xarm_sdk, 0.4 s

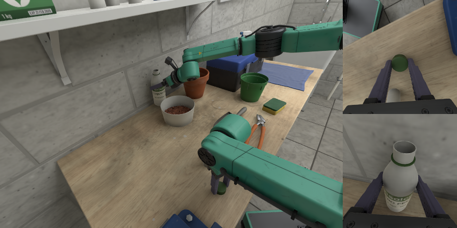R 690 -521 124, 71 -52 -47, -60 -80 -1, 63. L 482 -27 16, 0 0 -100, 90 43 0, 34. Camera 594 224 500, 4 -79 -61, -100 1 -8
right.set_servo_cartesian([690.3, -520.7, 124.1, -178.9, -61.9, -37.6])
right.set_gripper_position(671)
left.set_servo_cartesian([482.0, -26.6, 15.6, 179.8, -0.2, 115.8])
left.set_gripper_position(363)

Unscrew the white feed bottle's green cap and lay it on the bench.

right.set_servo_cartesian([691.2, -521.5, 109.6, -178.9, -61.8, -38.6])
right.set_gripper_position(609)
left.set_servo_cartesian([481.7, -26.2, 16.1, 179.8, -0.2, 115.8])
left.set_gripper_position(0)
